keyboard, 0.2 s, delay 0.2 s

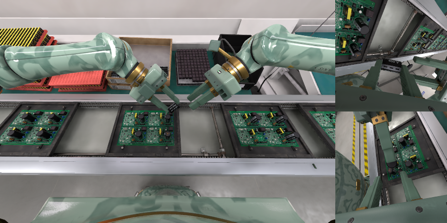R 79 281 219, -71 67 -23, 1 34 94, 38. L 10 298 220, 69 68 -23, 72 -65 24, 37. Base. Head 0 57. Camera 496, 0 84 54, 100 0 0

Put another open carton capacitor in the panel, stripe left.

L> d1 f1 x8
